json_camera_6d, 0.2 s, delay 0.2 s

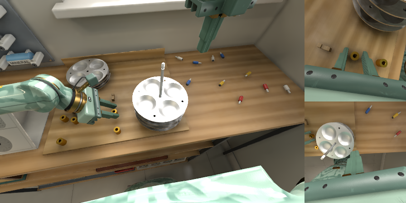R 117 -127 281, -1 55 84, 94 -28 19, 0. L -142 35 460, 58 26 77, 34 79 -52, 34. Base. Camera 438, 0 -55 -84
{"right": {"position": [0.117, -0.127, 0.281], "rotation": [-0.334, -0.791, 0.513, 0.943, -0.276, 0.188], "gripper": 0.000}, "left": {"position": [-0.142, 0.035, 0.460], "rotation": [0.743, -0.560, -0.366, 0.338, 0.787, -0.517], "gripper": 0.034}, "base": [0.000, 0.000, 0.000]}

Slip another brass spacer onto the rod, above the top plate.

{"right": {"position": [0.117, -0.127, 0.281], "rotation": [-0.334, -0.791, 0.513, 0.943, -0.276, 0.188], "gripper": 0.000}, "left": {"position": [-0.142, 0.037, 0.464], "rotation": [0.744, -0.559, -0.366, 0.339, 0.788, -0.515], "gripper": 0.034}, "base": [0.000, 0.000, 0.000]}
